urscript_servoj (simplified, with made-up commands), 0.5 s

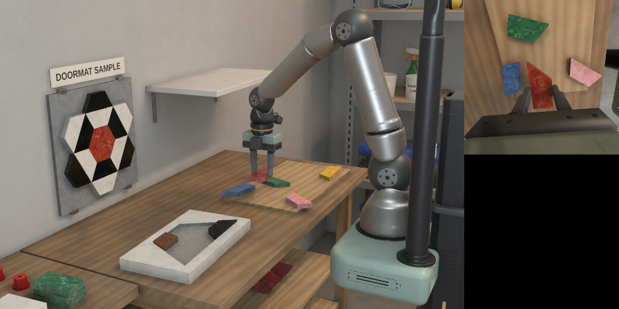R joints -6 12 -17 120 5 48 80, 443 -62 950, 0 0 -100, -100 5 0, 44. Torso joints 470. Camera -307 1464 1490, 47 -84 -28, -88 -48 -2
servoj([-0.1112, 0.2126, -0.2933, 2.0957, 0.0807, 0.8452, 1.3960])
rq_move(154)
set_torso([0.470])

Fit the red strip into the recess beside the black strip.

servoj([-0.3582, 0.1921, -0.1707, 2.1161, 0.0407, 0.8359, 1.7475])
rq_move(177)
